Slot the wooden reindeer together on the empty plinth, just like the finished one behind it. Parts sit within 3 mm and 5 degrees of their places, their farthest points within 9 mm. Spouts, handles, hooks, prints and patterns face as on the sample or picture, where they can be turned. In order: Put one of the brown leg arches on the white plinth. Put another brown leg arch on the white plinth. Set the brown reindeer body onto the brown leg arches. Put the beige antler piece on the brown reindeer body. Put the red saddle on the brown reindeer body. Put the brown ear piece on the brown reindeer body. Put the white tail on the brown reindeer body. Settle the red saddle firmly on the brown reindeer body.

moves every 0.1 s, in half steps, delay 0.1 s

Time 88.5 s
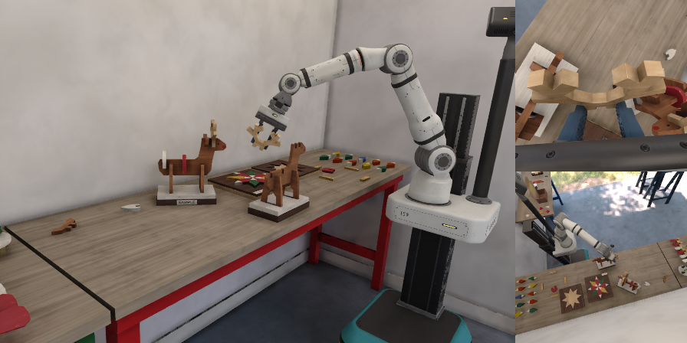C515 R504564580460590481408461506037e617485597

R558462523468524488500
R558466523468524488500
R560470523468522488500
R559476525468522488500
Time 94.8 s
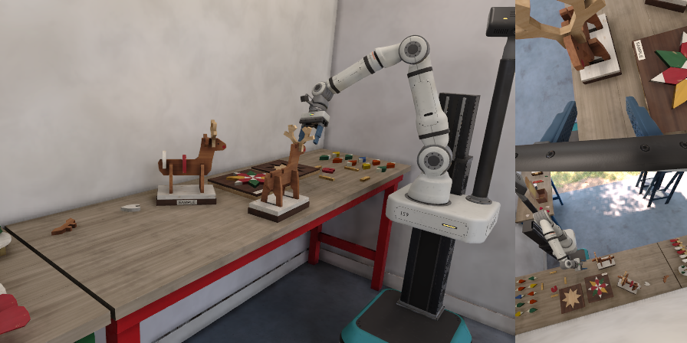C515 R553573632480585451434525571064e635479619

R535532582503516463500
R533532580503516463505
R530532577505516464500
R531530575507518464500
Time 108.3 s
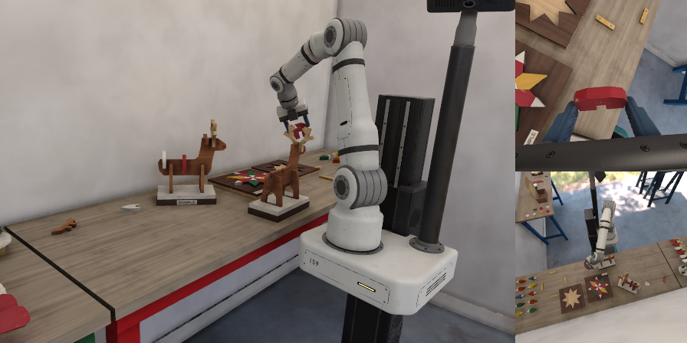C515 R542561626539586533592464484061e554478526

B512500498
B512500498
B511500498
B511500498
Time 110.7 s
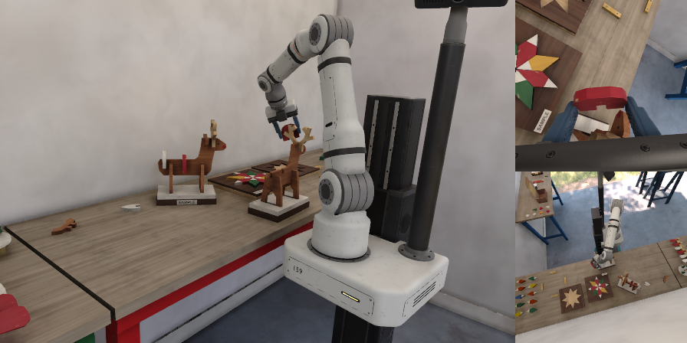C515 R532561615539586533592464483061e543478515

B503501497
B504500497
B504501497
B503500497
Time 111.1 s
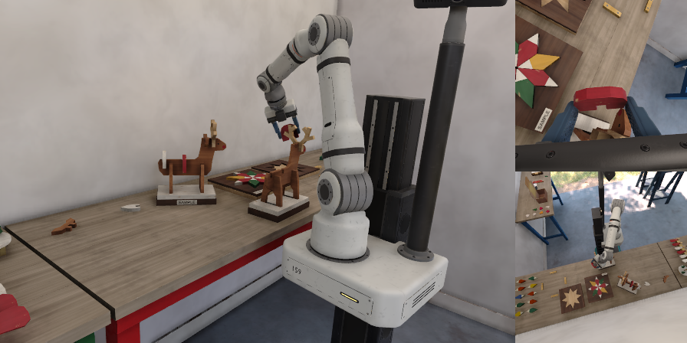C515 R531561614540586533592464483061e543478515

B504500497
B504500496
B505500496
B505500496
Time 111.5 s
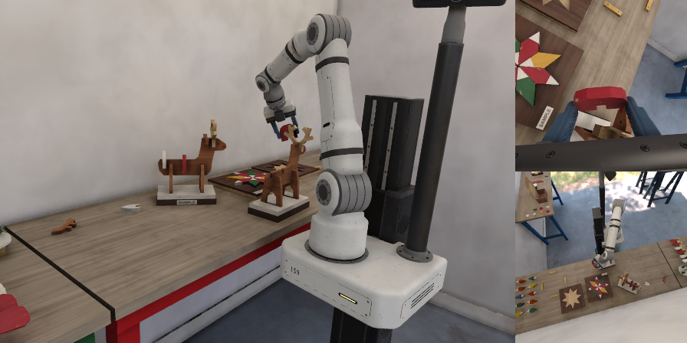C515 R530561613540586533592464483061e541478513

B505501497
B505501497
B506501496
B506501496
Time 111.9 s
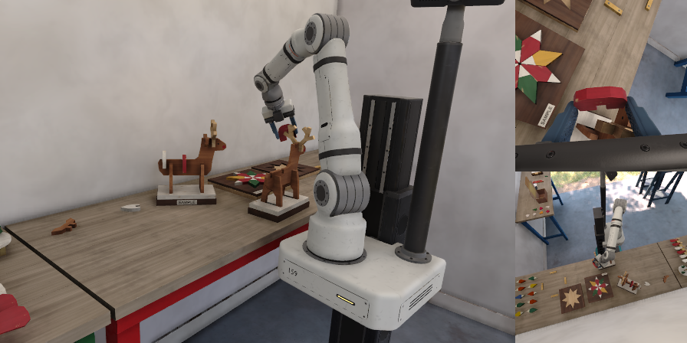C515 R529561612540586533592464483061e540478512

B506501496
B506501496
B506501496
B506501496
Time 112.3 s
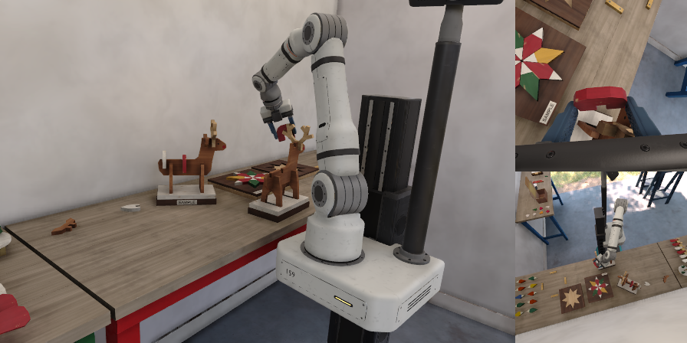C515 R527561610540586533592464483061e538478510

B506501495
B506501495
B506501495
B506501495
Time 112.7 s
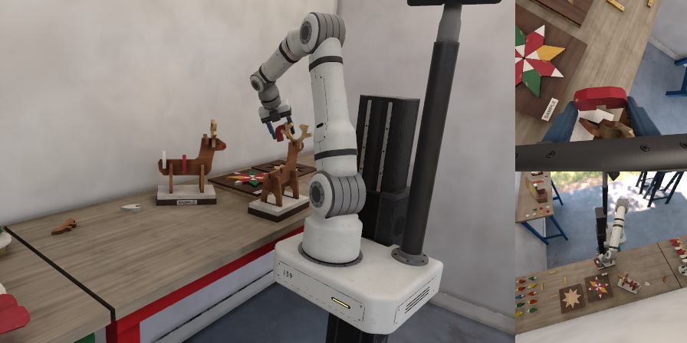C515 R526561609540586533592464483061e536478509

B505501495
B505501495
B505501495
B506501495
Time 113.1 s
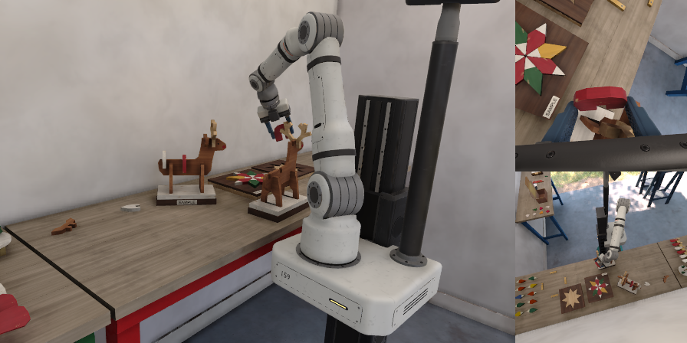C515 R525561608539586533592464484061e535478507

B505501495
B505501495
B505501495
B505501495
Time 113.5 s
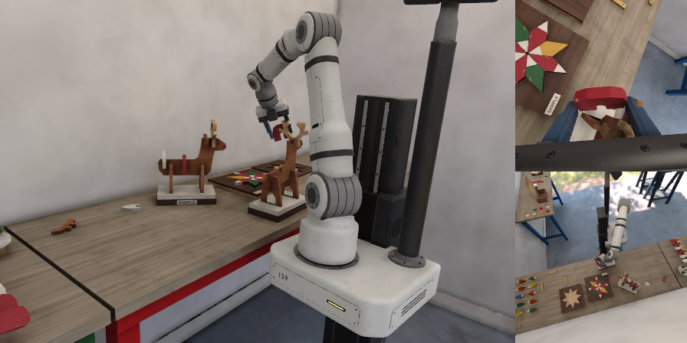C515 R523560606539586532592464484061e534478506

B504501495
B503501495
B503501495
B503501495
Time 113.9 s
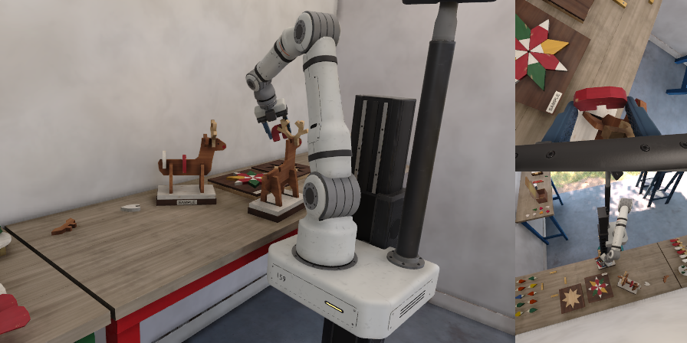C515 R522560605539586532592464483061e533478505

B503501495
hold
B502501495
hold
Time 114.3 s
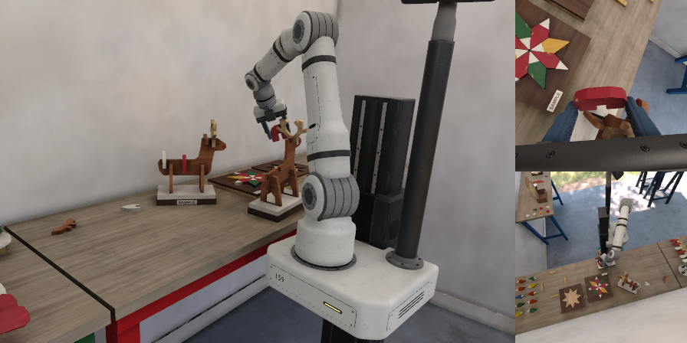C515 R522561605540586532592464483061e532478505

hold
B501501497
hold
hold
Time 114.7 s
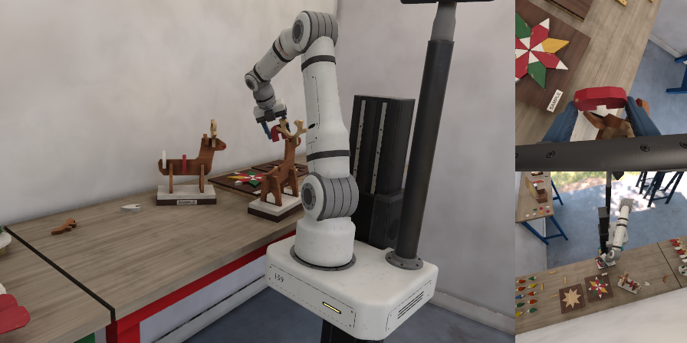C515 R521561604540586532592464483061e531478504

B502501497
B504501497
B505501496
B506501496
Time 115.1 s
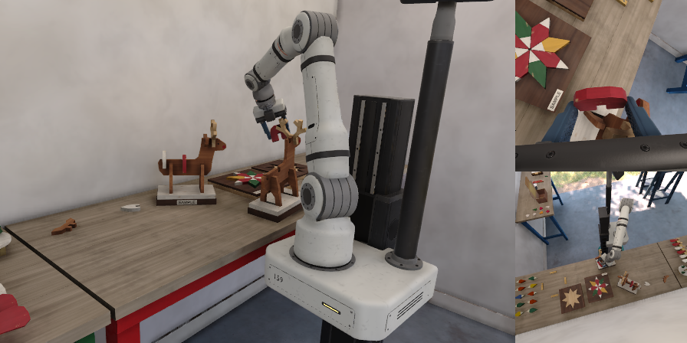C515 R521561603540586532592464483061e531478504

B508501496
B510501495
B510501495
B511501494
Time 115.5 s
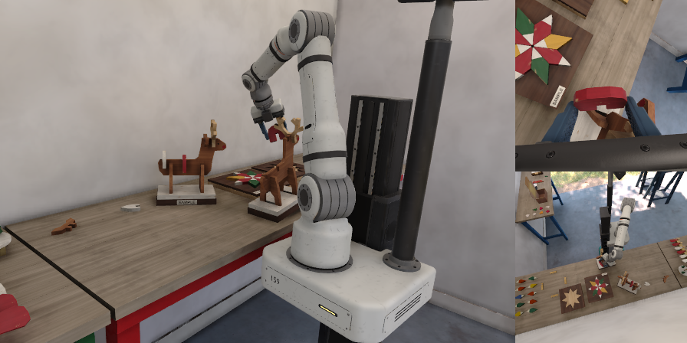C515 R518560601539586532592464483061e528478501

B511501494
B511501494
B511501493
B510501493
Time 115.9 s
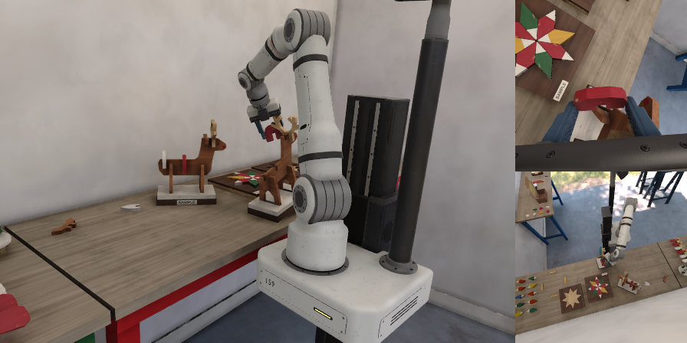C515 R515560598539586531592464484062e525478498

B509501492
B508501492
B508501492
B506501492
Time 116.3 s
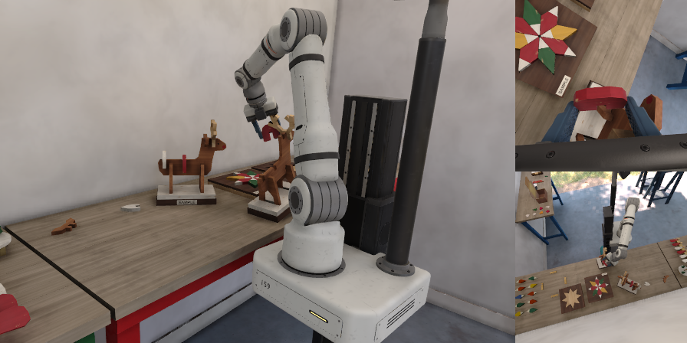C515 R513559596539587530592464484062e522478496

B504501492
hold
B504501494
B513501495
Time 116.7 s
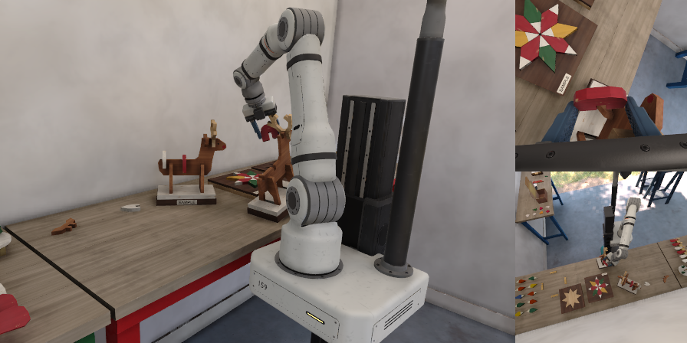C515 R512559595540587530592464483061e521478495

B527501494
B539501492
B547500489
B549500487
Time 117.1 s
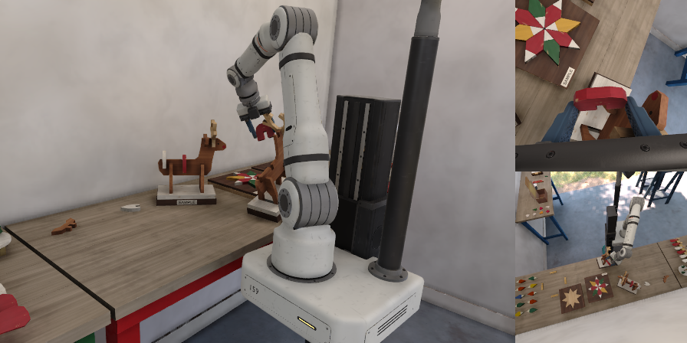C515 R504557587542585532591461482062e511478485

B545500486
R503502509500500500500 B499500502
R524502516
hold
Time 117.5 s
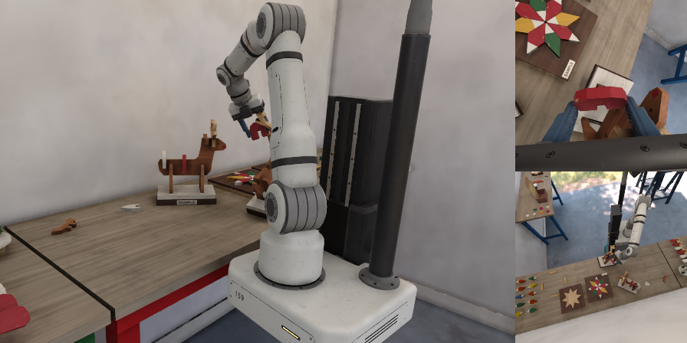C515 R503556584545584530589459483061e509478482

hold
hold
hold
hold
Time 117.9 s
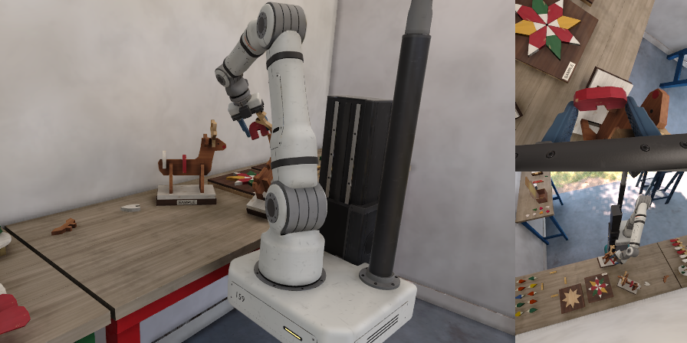C515 R502555583545583533589459482061e509478481

hold
hold
hold
R498500499500500500500 B500500500
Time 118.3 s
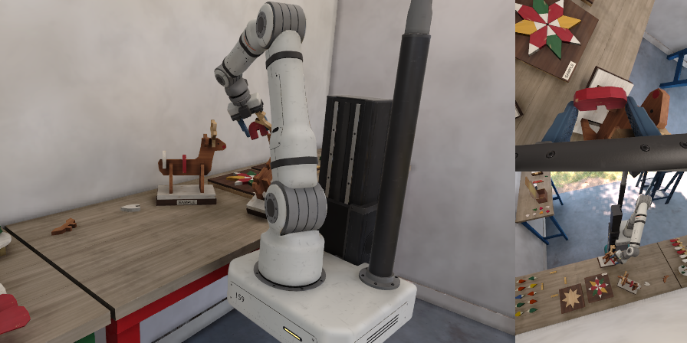C515 R501555583545583533589459482061e509478481

hold
hold
R499500497
hold
hold
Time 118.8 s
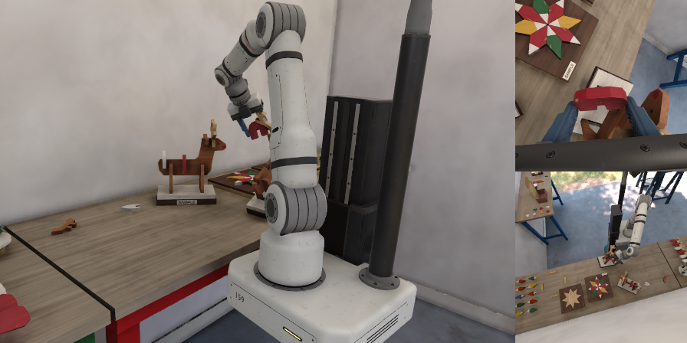C515 R502555583545583533589459482061e509478481

R499502502
R502502507497500503500
R508504515492500504500
R512504521489500507500
R515508526489502509500
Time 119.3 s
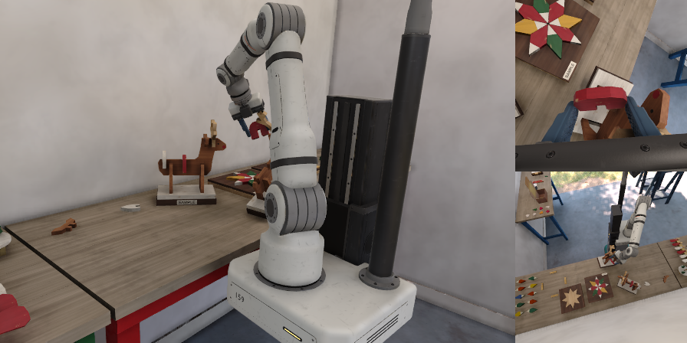C515 R503556585543585530590460484061e509479484

R516508528489502509500
R518512531487500508500
R518514529487500508500
R518514529487500508500
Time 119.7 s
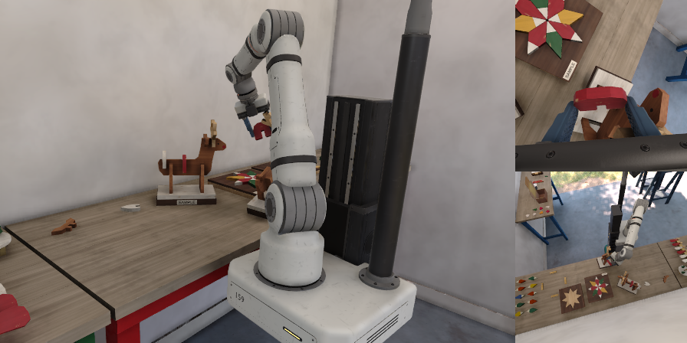C515 R506557591538590523593464487061e510482492

R518514529487500508500
R516516528487500508500
R517518526487502508500
R515518526489502509500
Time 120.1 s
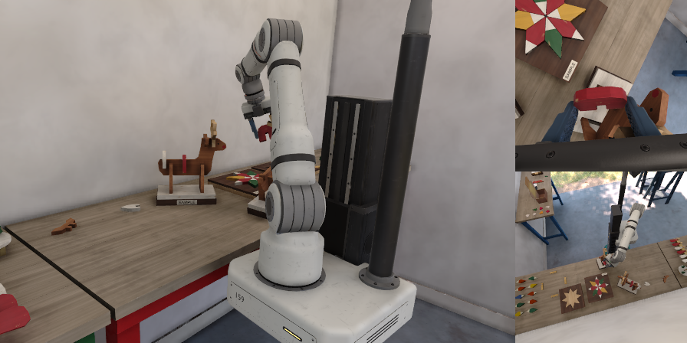C515 R510560597532594514595469490061e511486500

R515520526489500509500
R515520526489500507500
R514520523487500507500
R513516519489502507500
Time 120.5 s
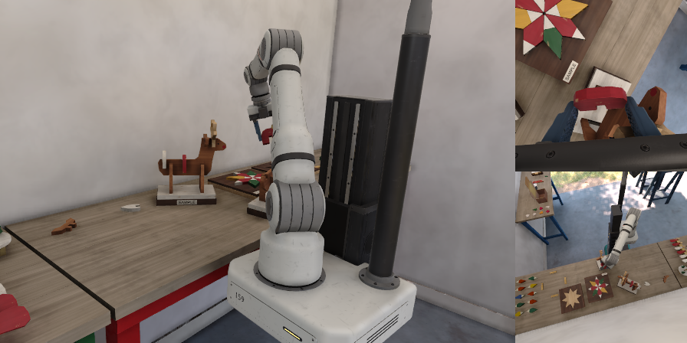C515 R514564602527596507596473492061e513491509

R512514514492502506500
R511512512492500504500
R510512514492500504500
R508512513494500505500
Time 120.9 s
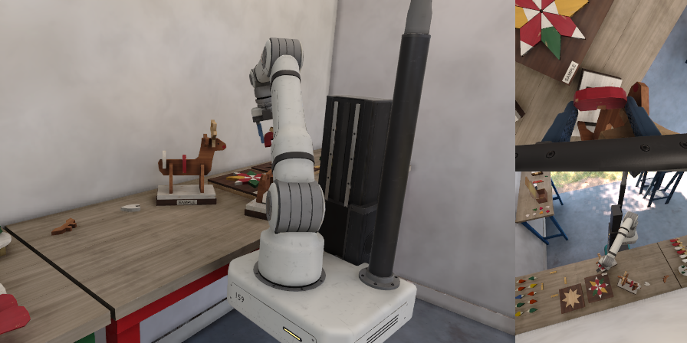C515 R516567605524597500597476494061e514495514

R508510513494500505500
R507512511494500505500
R507514513494500505500
R509514511494500505500
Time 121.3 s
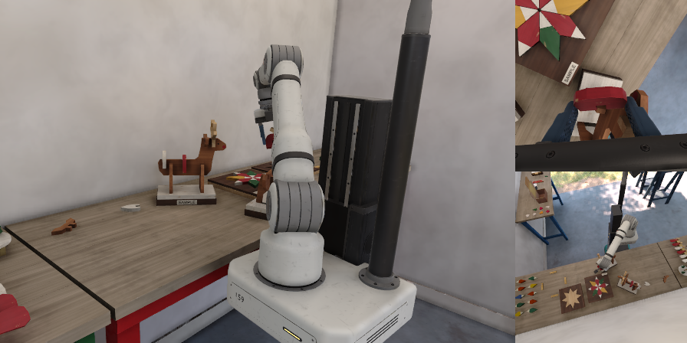C515 R517569608521598496598479494061e515499518

R509512511494500505500
R507512511494500505500
R507514513494500505500
R507512511493500502500
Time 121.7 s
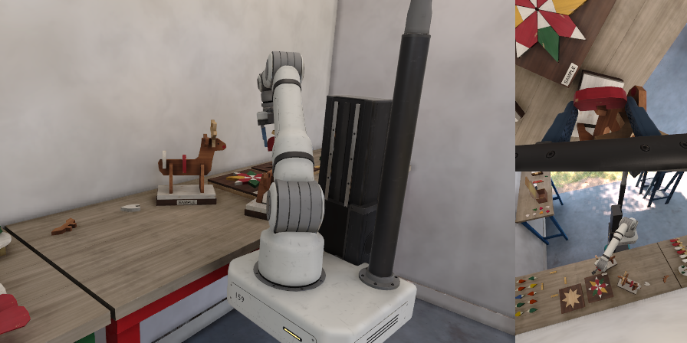C515 R519572610518598492598482495061e516503523

R507514511492498504500
R507516511494498505500
R507518511496500505500
R508520509496500505500
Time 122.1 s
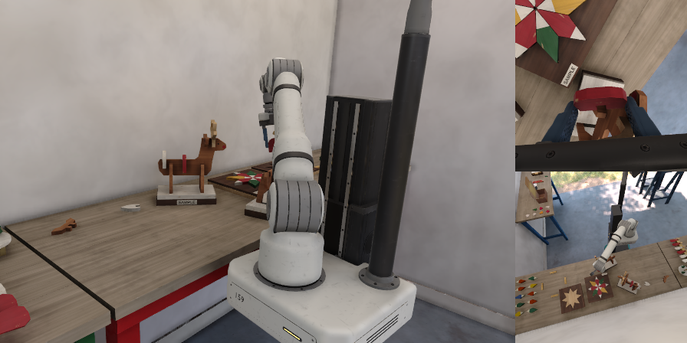C515 R520573612516598488599483496061e517508527

R506520508
R505518504499500504500
hold
hold
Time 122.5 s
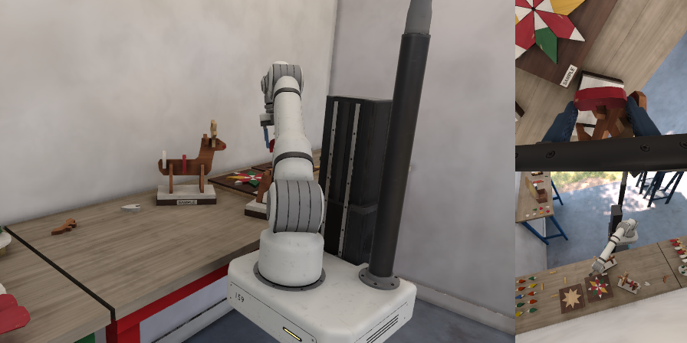C515 R521573613516598486599484496061e517510529

R501514503
R503508503
R503498505
R499486508
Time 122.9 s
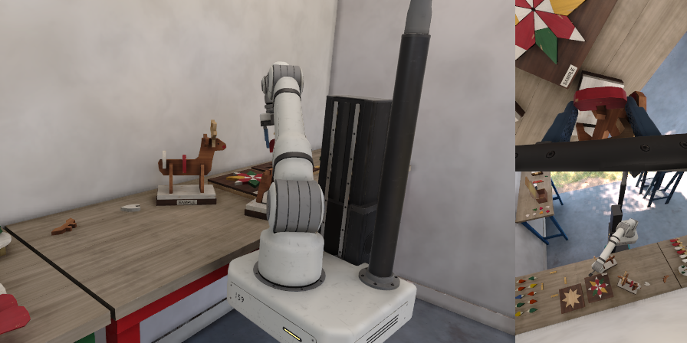C515 R521573614515598486599484496061e517510529

R496470513
R491460516
R489466515
R492478512
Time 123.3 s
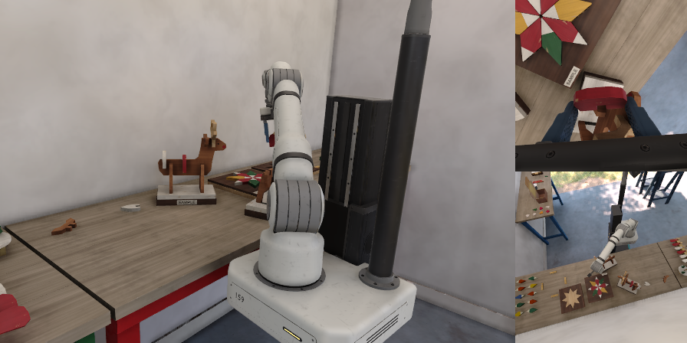C515 R520567617514598486599485496061e517514532

R496488505
hold
hold
hold
R499500504504498501500
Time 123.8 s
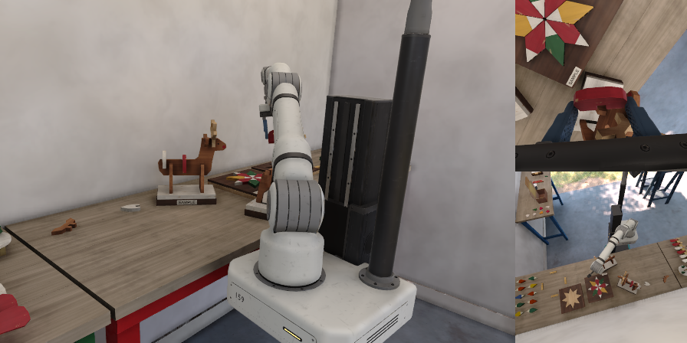C515 R519566617514598486599485496061e517515533

R495498509510496503500
R489496515518492504500
R483494520526490504500
R479490521532488504500
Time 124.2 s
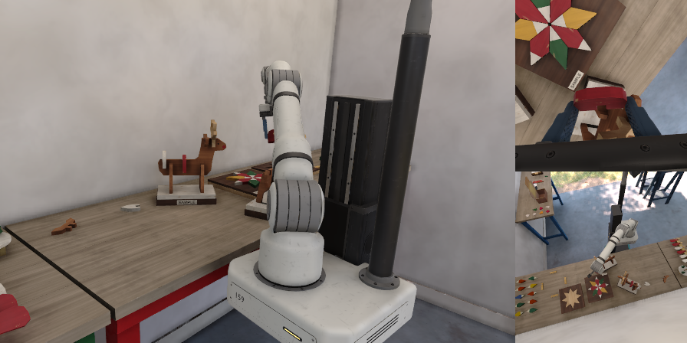C515 R518565620513599495599487499061e517510529

R475486519536488505500
R468480515539488504500
R462474507539490502500
R452466487539494502500
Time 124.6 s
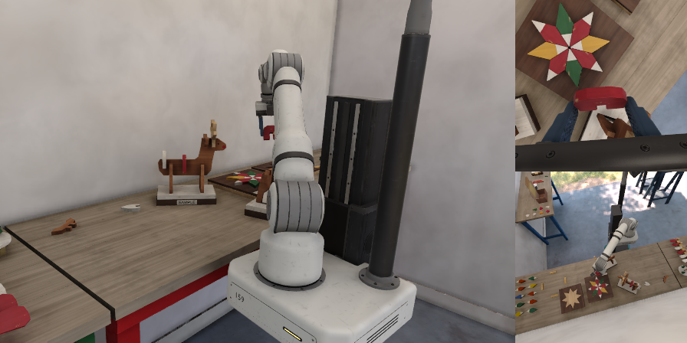C515 R513563623509597520599489504061e515497517

R447462469535500501500
R449466444532510498500
R458476426526520498500
R480494412519528500500
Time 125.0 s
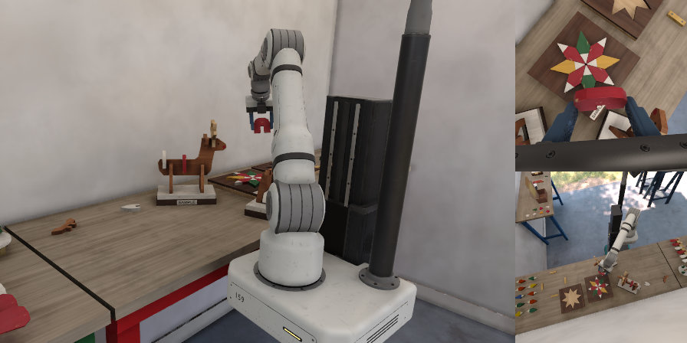C515 R503556616511590543599488499061e512484498

R504510407515532500500
R531532409512534502500
R547546412514534502500
R557558419513530504500
